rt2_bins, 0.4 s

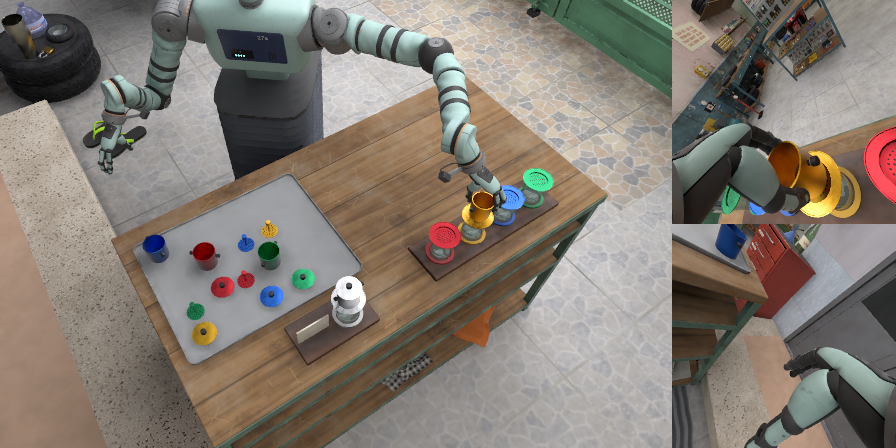R 425 -366 794, 0 0 -100, 94 -33 0, 81, tips 13 -10 103, 18 89 104, 3 90 105. L 555 655 910, -2 1 -100, -32 -95 0, 49, tips 13 -13 104, 18 -77 107, 3 -73 106. Base. Camera 1384 381 1961, -57 -6 -82, -11 99 0

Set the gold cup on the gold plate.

0 128 128 128 128 128 128 0 128 128 128 128 128 128 128 128 128 128 128 117 129 131 128 145 128 128 128 128 128 128 128 128 128 128 128 128
